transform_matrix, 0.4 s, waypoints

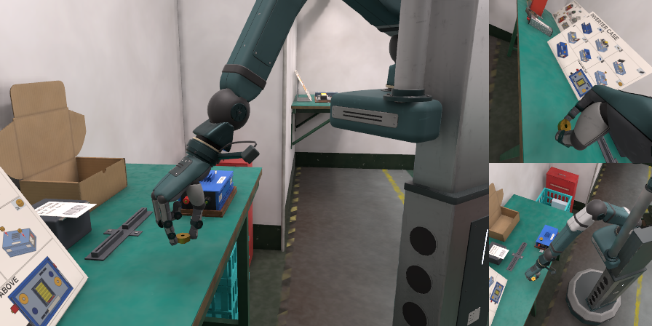R 42 618 81, 0 0 -100, -1 100 0, 14, tips 16 23 124, 16 58 127, 7 45 66. Base. Camera -556 841 376, 83 -50 -26, -52 -86 -1
matrix: -1.000 -0.008 0.003 0.042 -0.008 1.000 -0.004 0.618 -0.003 -0.004 -1.000 0.081; gripper: 0.014; thumb: 0.016 0.023 0.124; index: 0.016 0.058 0.127; middle: 0.007 0.045 0.066
base: 0.000 0.000 0.000

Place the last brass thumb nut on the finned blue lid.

matrix: -0.979 0.205 0.003 0.166 0.205 0.979 -0.007 0.574 -0.004 -0.007 -1.000 0.138; gripper: 0.000; thumb: 0.017 0.032 0.123; index: 0.017 0.049 0.125; middle: 0.007 0.044 0.067
